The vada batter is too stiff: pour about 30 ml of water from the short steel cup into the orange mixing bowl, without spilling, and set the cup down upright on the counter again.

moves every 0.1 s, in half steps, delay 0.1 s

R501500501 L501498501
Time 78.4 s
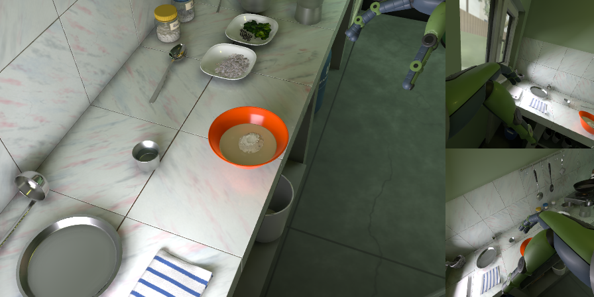C550 R563619396429562468457497590118t515472641i523610644m506610644e705574365 L565646272459560568591531527118t515527641i523390644m506390644e688569236

R496504504497500500500
R488512508496498499500
R467532516490498499500
R443552524483496498500
R421574534477498498500
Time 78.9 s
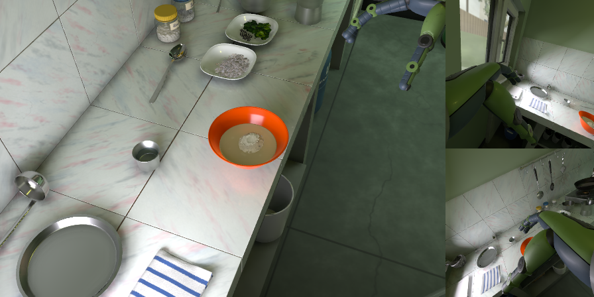C550 R561620397429562466456499590118t515472641i523610644m506610644e703573367 L565646272459560569591531527118t515527641i523390644m506390644e689569236

R406588542474498499500
R398598545474500499500
R395600546474502499500t500501500
R395602546479506500500i500499500m500499500
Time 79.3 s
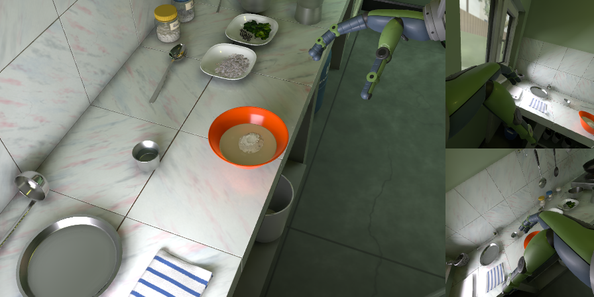C550 R547632402430558458455511589118t515472641i523610644m506610644e685565382 L565646272459560568591531528118t515527641i523390644m506390644e689569236

R395600546482508500500t500501501i500498500m500498500
R393600544485510502500
R393600544489512503500t500501501i500498500m500497500
R395600543493514505500m500498500
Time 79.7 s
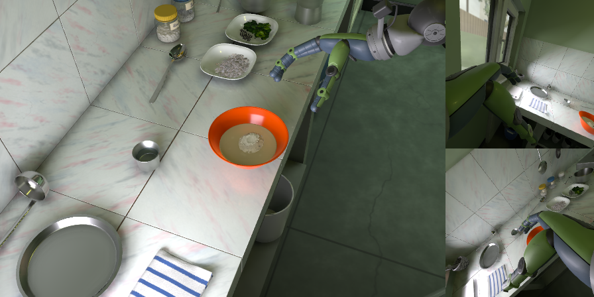C550 R530648409430554454458521588118t515476642i523608644m506609644e660562396 L565646272459560568591531528118t515527641i523390644m506390644e689569236

R396598544496516504500t500501500m500499500
R398596545499518504500t500502501i500498500m500498500
R398596545502520504500t500502501i500499500m500499500
R398598543507522504500t500503501
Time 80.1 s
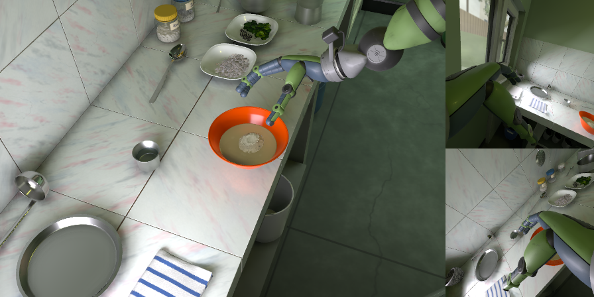C550 R513663415425551457464523590116t516476642i523607644m506607644e636569412 L565646272459560568591531528118t515527641i523390644m506390644e689569236

R396600539511522502500t500507502i500497501m500499500
R396602536516524501500t500501500i500497500m500497500
R398602533520526502500t499503501i500496500m500498500
R398602530523528502500t500510502i500492500m500495500
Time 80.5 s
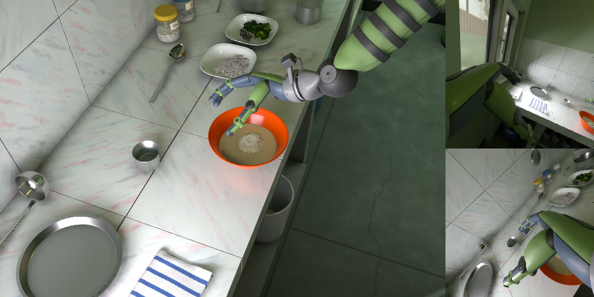C550 R496679423420551468474518595108t516481644i523604644m506605644e617584430 L565646272459560568591531527118t515527641i523390644m506390644e689569236

R400602528528530501500t500501499i500498500m500497500e364632523
R401600524533532500500t500505501i500495500m500496500e366638503
R406598521535534499500t500494498i500502500m500499500
R419588513534534498500
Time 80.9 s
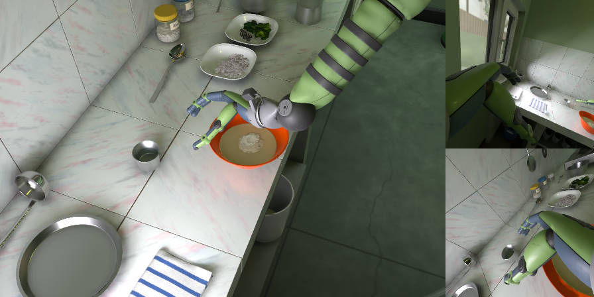C550 R480695429417554488488505599100t515485644i523599644m506601644e597603435 L565646272459560568591531528118t515527641i523390644m506390644e689569236

R434574508534532498500m500501500
R452558503525524499500
R466544502
R480528501507508501500
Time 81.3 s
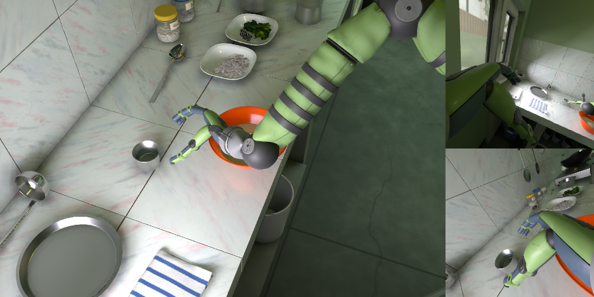C550 R468708432418555511505488599104t515482643i523600644m506601644e580622429 L565646272459560568591531528118t515527641i523390644m506390644e689569236

R489514501
hold
hold
hold
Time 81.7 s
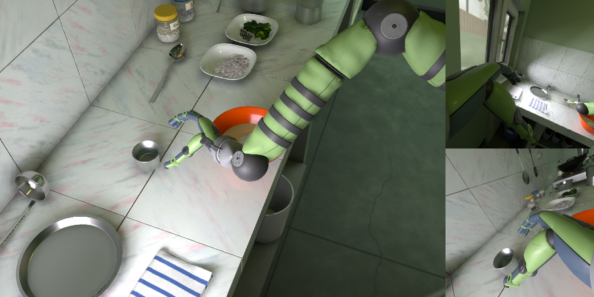C550 R465712433418555516508484598104t515481643i523600644m506601644e576627427 L565646272459560568591531527118t515527641i523390644m506390644e689569236

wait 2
R504496498
R504494498
hold
R504494498
hold
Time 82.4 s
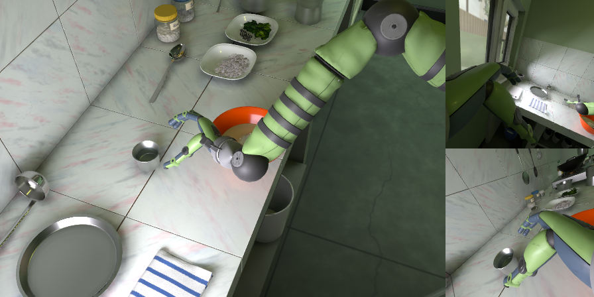C550 R465712433418555516508484598104t515481643i523600644m506601644e576627427 L565646272459560568591531527118t515527641i523390644m506390644e689569236

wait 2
R497502500
R489508501
R472522502
R456534501t500502500i500498500m500497500
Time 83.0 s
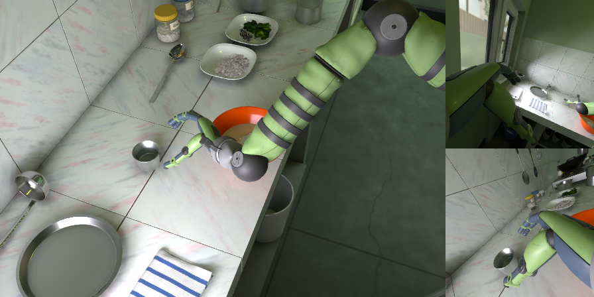C550 R465712433418555516508485598104t515481643i523600644m506601644e576627427 L565646272459560568591531527118t515527641i523390644m506390644e689569236

R445544502i500499500m500499500
R439552502t500506501i500497500m500498500
R441550503t500502501i500497500m500496500
R446546503t499502502i500496500m500495500
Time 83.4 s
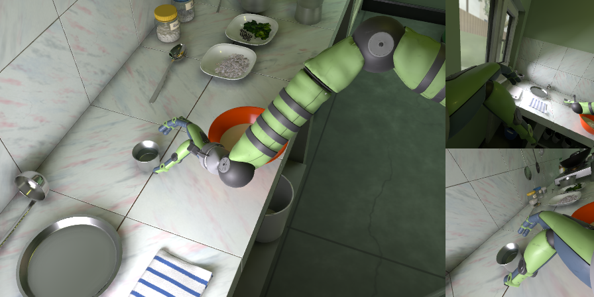C550 R457719433418555516508485598100t515484643i523599644m506599644e571636424 L565646272459560568591531527118t515527641i523390644m506390644e689569236

R455538503t499501501i500496500m500495500
R466530502t500500501i500496500m500497500
R475520501t500503499
R483512501t500503501i500499500
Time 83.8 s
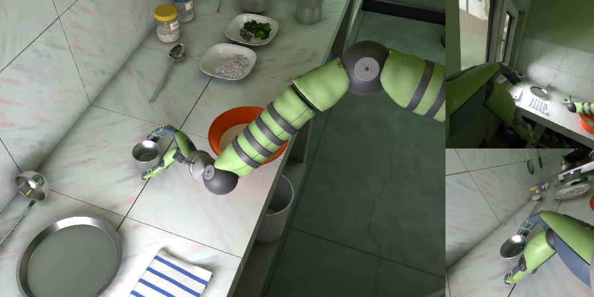C550 R449726434418555516508485598093t515486645i523594644m506593644e567646420 L565646272459560568591531527118t515527641i523390644m506390644e689569236

Rt500506502i500497500m500498500
Rt500501498i500500499m500499500
Rt500502500i500498500m500499500
Rt500505500i500496500m500497500
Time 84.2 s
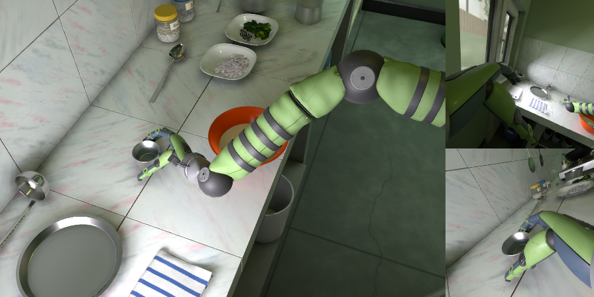C550 R446728434418555516508485598087t515489646i523591644m506592644e566649419 L565646272459560568591531527118t515527641i523390644m506390644e689569236

Rt500503498i500495500m500495500
Ri500495500m500495500
Ri500495500m500495500
Rt500502500i500495500m500495500
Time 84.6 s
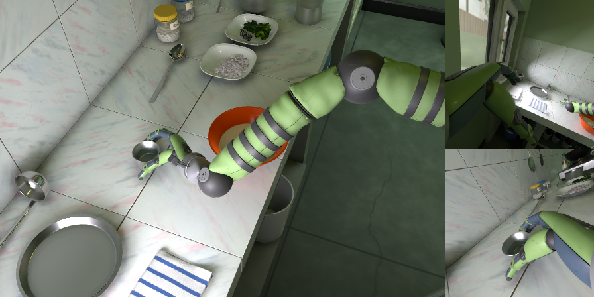C550 R446728434418555516508484598081t515491644i523587644m506588644e566649419 L565646272459560568591531527118t515527641i523390644m506390644e689569236

Rt500504501i500495500m500495500
Rt500505501i500495500m500495500
Rt500505501i501500500m500495500
Rt500499500i500501500m500495500
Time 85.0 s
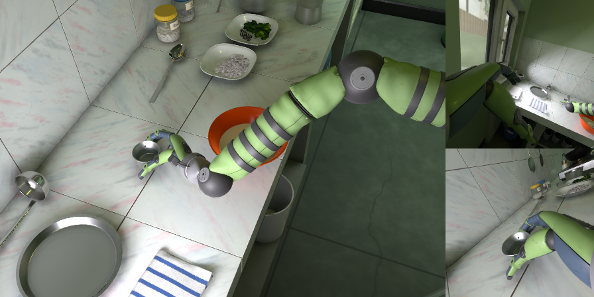C550 R446728434418555516508485598073t515494644i523581644m506582644e566649419 L565646272459560568591531527118t515527641i523390644m506390644e689569236

Rt500503501i500497499m500499499
Rt500508502i499492499m500498499
Rt500513503i499491499m500497499
hold
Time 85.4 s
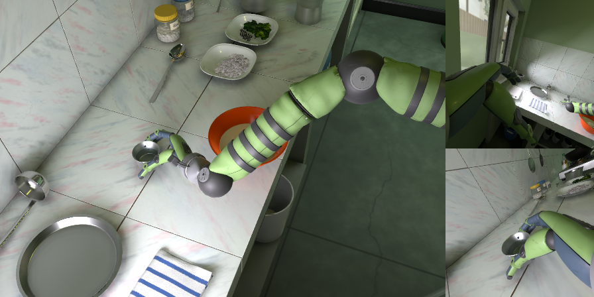C550 R446728434418555516508484598071t515495644i523581643m506581644e566649419 L565646272459560568591531527118t515527641i523390644m506390644e689569236

Rm500495499
Ri500491499
Rt501509502
hold
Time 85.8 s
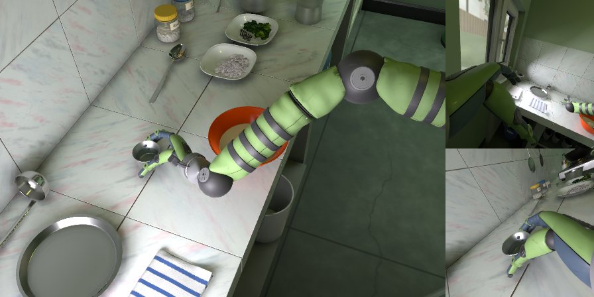C550 R446728434418555516508484598068t514498645i523581644m506581644e566649419 L565646272459560568591531527118t515527641i523390644m506390644e689569236

hold
R501486499
R504470498
R507442498e511464512
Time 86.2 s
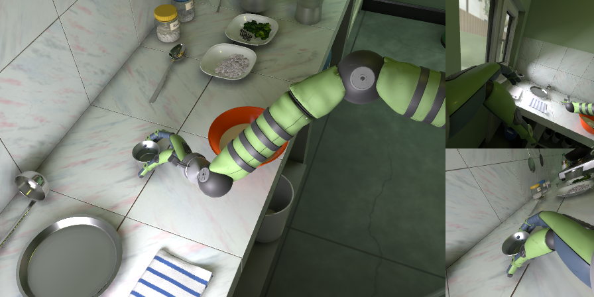C550 R446728434418555516508484598068t515498645i523581644m506581644e566649419 L565646272459560568591531527118t515527641i523390644m506390644e689569236

R513414501
R531390504501500501500
R553378507
R584384511
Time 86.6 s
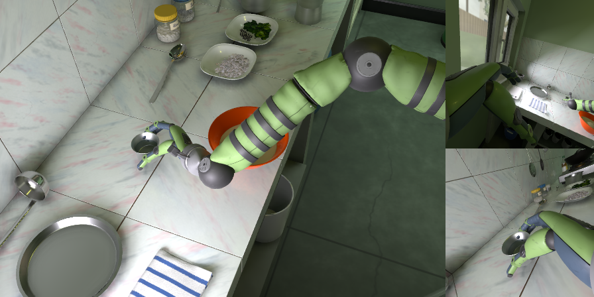C550 R448717434418555516508484598068t515498645i523581644m506581644e569641421 L565646272459560568591531527118t515527641i523390644m506390644e689569236

R610402515
R631430518e578386545
R646452520
R651470520501498499500
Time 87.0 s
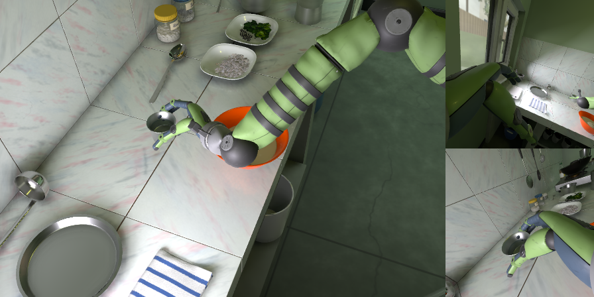C550 R462702436417554516508484598068t515498645i523581644m506581644e579622427 L565646272459560569591531527118t515527641i523390644m506390644e689569236

R654482520503498497500
R654490520512498489500
R651496523520500480500e561434506
R644502522528500471500e548446500
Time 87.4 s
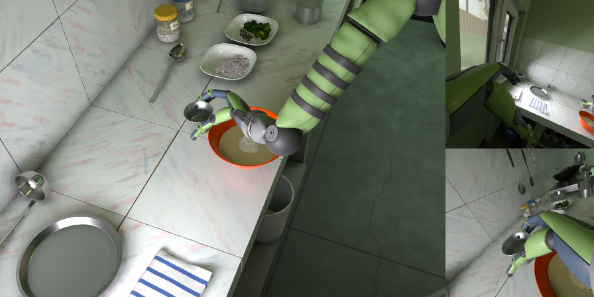C550 R485698439418555516507482598068t515498645i523581644m506581644e591608432 L565646272459560569591531527118t515527641i523390644m506390644e689568236

R636508522532502467500e538458496
R621512517529500470500
R604514515524500476500
R580512512516500485500
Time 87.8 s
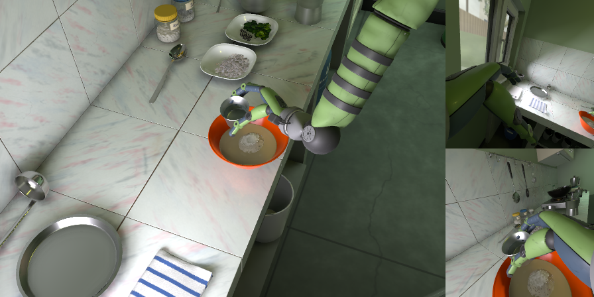C550 R506699443427563525504467594068t515498645i523581644m506581644e598600432 L565646272459560568591531527118t515527641i523390644m506390644e689569236

R557508508509500490500t501511502
R534504504
R518500500
hold
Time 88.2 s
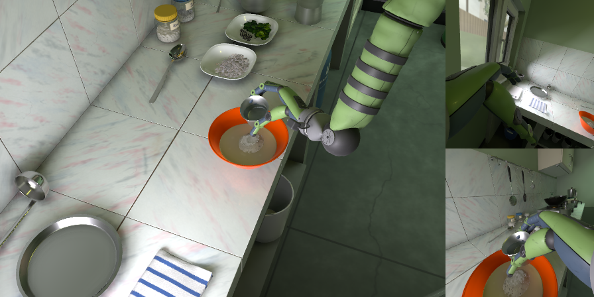C550 R517701445431566530501460592068t515498645i523581644m506581644e600598432 L565646272459560568591531527118t515527641i523390644m506390644e689569236

hold
hold
hold
hold
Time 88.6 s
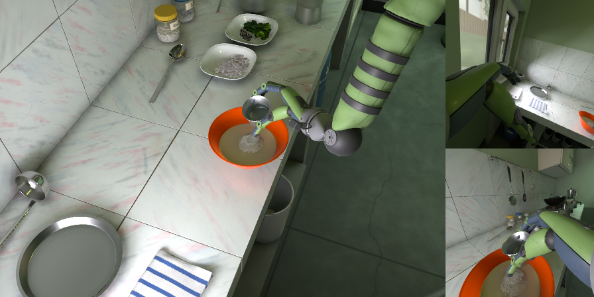C550 R518702445432567530501460591068t515498645i523581644m506581644e600597432 L565646272459560568591531527118t515527641i523390644m506390644e689569236

hold
hold
hold
hold
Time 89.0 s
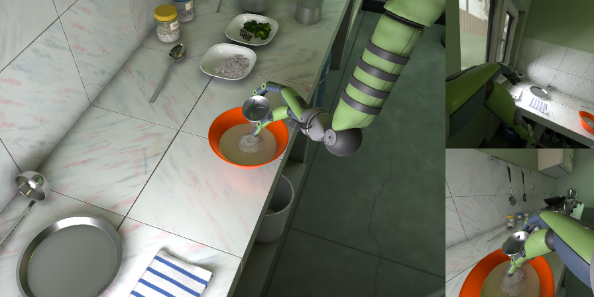C550 R518702445432567530501460591068t515498645i523581644m506581644e600597432 L565646272459560568591531527118t515527641i523390644m506390644e689569236

hold
hold
hold
hold
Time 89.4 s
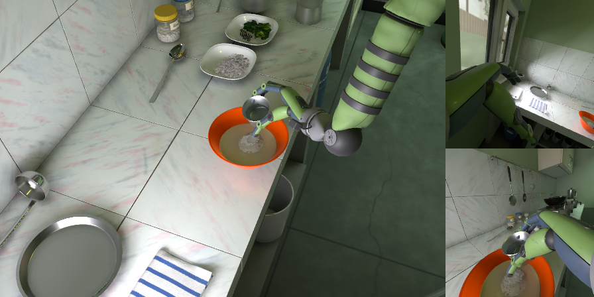C550 R518702445432567530501460591068t515498645i523581644m506581644e600597432 L565646272459560568591531527118t515527641i523390644m506390644e689569236

hold
hold
hold
R501500499504500498500
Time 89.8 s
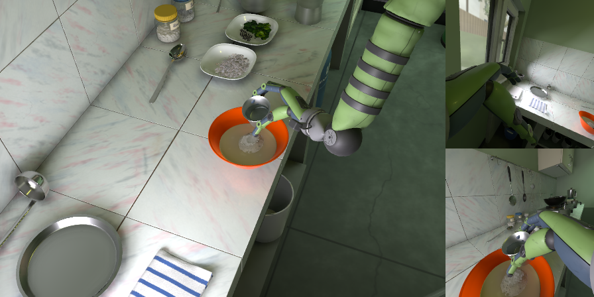C550 R518702445432567530501460591068t515498645i523581644m506581644e600597432 L565646272459560568591531527118t515527641i523390644m506390644e689569236

R500502500508500497500
R500506500515500489500
R499510501522500482500
R500512500527500476500
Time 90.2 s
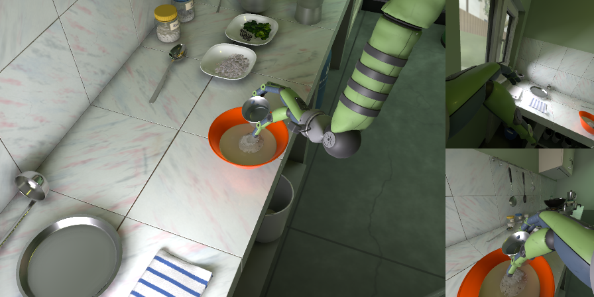C550 R518702445433567532500457590068t515498645i523581644m506581644e599599431 L565646272459560568591531527118t515527641i523390644m506390644e689569236

R499512499530500473500
R500512497530500473500
R498508496530500473500
R500506497527500473500
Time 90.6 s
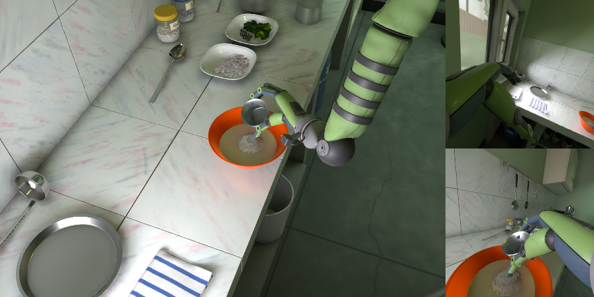C550 R517705446442570542493444583068t515498645i523581644m506581644e594602429 L565646272459560568591531527118t515527641i523390644m506390644e689569236

R500502494525500474500
R500498497521500479500e481514491
R500498497519500482500
R500496497515500486500
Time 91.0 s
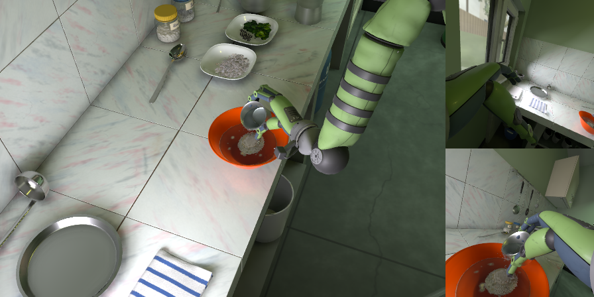C550 R518706446452571552484435574068t515498645i523581644m506581644e590604427 L565646272459560568591531527118t515527641i523390644m506390644e689569236

R501496496511500491500
hold
hold
hold
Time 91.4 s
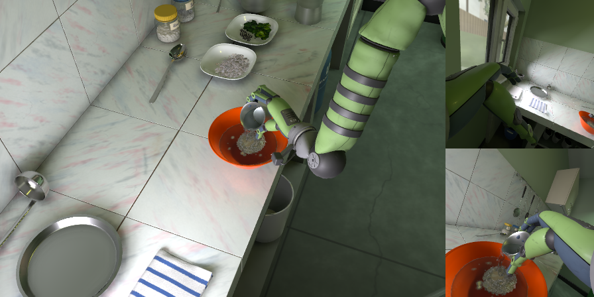C550 R517706446456570557480431570068t515498645i523581644m506581644e589605426 L565646272459560568591531527118t515527641i523390644m506390644e689568236

hold
hold
hold
hold
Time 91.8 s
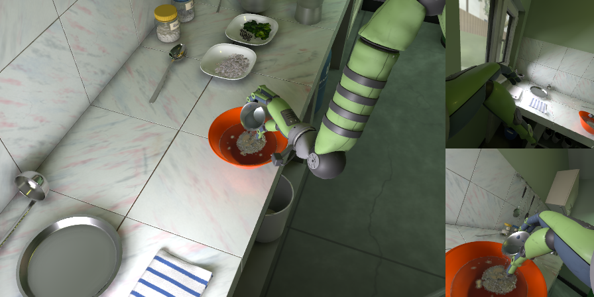C550 R518706446457570557480431570068t515498645i523581644m506581644e588605426 L565646272459560568591531527118t515527641i523390644m506390644e689568236

R503496500499500501500
R504498501492500506500
R506498503485500514500
R506498503480500520500
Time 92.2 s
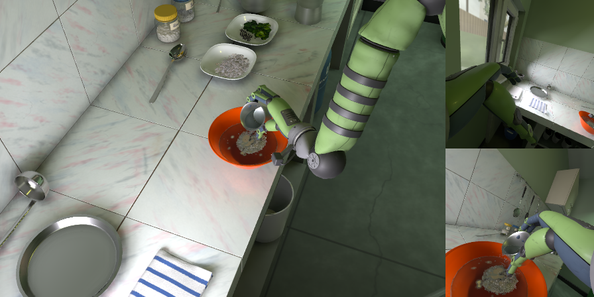C550 R518706446456570556481431570068t515498645i523581644m506581644e589605426 L565646272459560568591531527118t515527641i523390644m506390644e689568236

R506494503476500524500
R506490503473500527500
R506488503472500529500
R506486503472500529500
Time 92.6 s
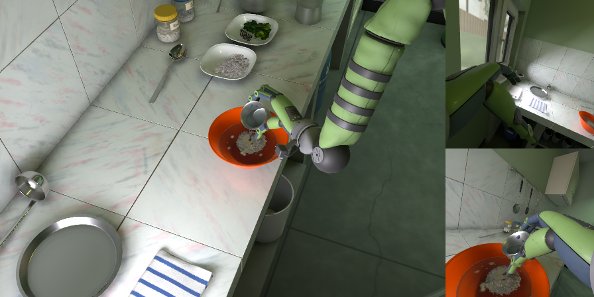C550 R518706446448571548488438578068t515498645i523581644m506581644e592603428 L565646272459560568591531527118t515527641i523390644m506390644e689568236

R504484501473500527500
R504484501476500524500
R503486500480500520500
hold
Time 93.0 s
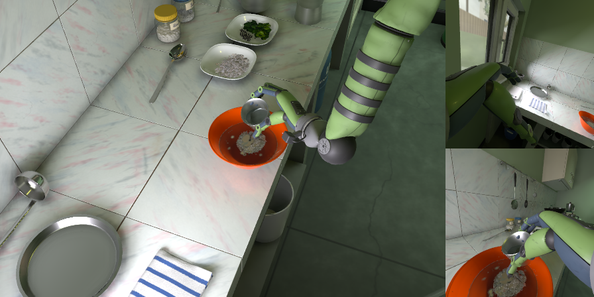C550 R517704446438569538496449586068t515498645i523581644m506581644e596600430 L565646272459560568591531527118t515527641i523390644m506390644e689568236

hold
hold
R503496500
hold
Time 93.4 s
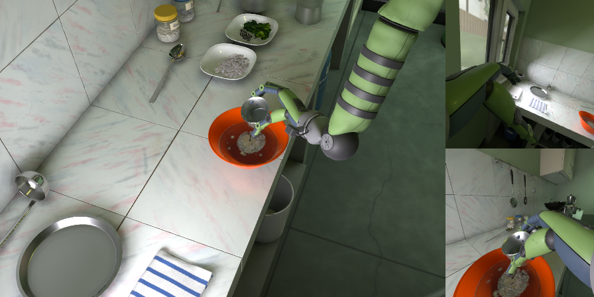C550 R517703446434567534499454589068t515498645i523581644m506581644e597599431 L565646272459560568591531527118t515527641i523390644m506390644e689568236

hold
hold
hold
R494494497497500503500
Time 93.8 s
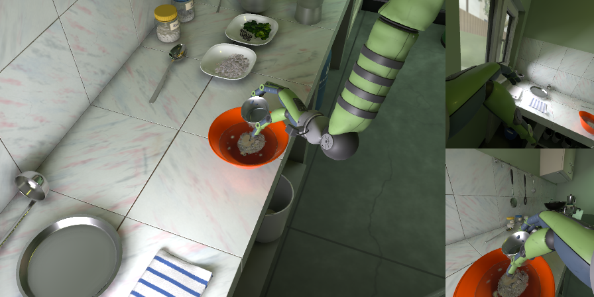C550 R517703446434567534499454589068t515498645i523581644m506581644e598599431 L565646272459560568591531527118t515527641i523390644m506390644e689568236

R483490495492500506500
R461482492484500515500e505504507
R441478491474500523500
R423476487469500531500
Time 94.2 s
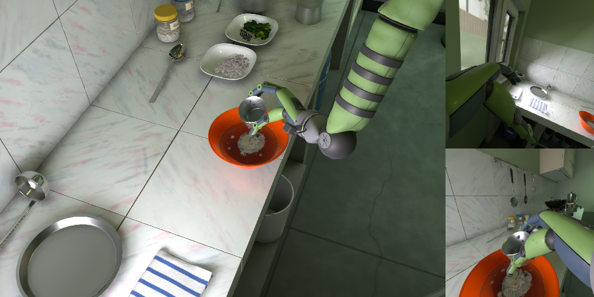C550 R515702445433567532500457590068t515498645i523581644m506581644e598599431 L565646272459560568591531527118t515527641i523390644m506390644e689568236

R408480483465500533500
R390486479467500534500
R375490477471500530500
R363494477479500521500e446562500
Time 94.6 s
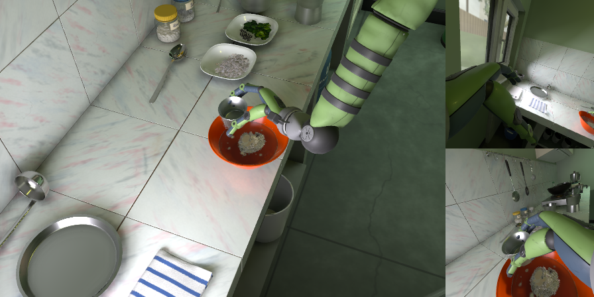C550 R500699442422559521506474596068t515498645i523581644m506581644e596602432 L565646272459560568591531527118t515527641i523390644m506390644e689569236

R357496477
R354504477495500506500
R354510477
R357526477
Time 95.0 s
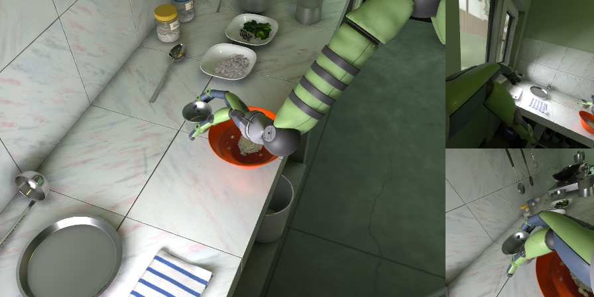C550 R478699439417554516508484598068t515498645i523581644m506581644e587612431 L565646272459560568591531527118t515527641i523390644m506390644e689569236

R364542478
R381570480e423624458
R403592483e430632459
R433604488
